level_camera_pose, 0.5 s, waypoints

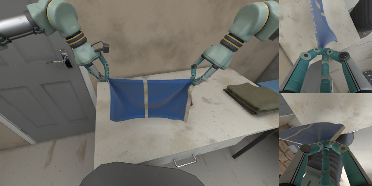R 223 285 389, -43 90 1, 63 30 -72, 0, tips 0 -6 147, 5 2 147, -10 6 148. L -149 285 407, 34 94 3, 23 -5 -97, 0, tips 0 4 147, 7 -8 149, -5 -3 148. Base. Head 6 42. Camera 1420, 0 67 74, 100 0 0
R556571347457590501563530428000t500500500i500500500m500500500 L463571352534594503523495403000t500500500i500500500m500500500 B500500500 E500500

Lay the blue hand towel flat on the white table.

R556576347457591501563530428040t500529480i467481469m535479468 L462576352534594503523495403046t500470479i465524466m536521465
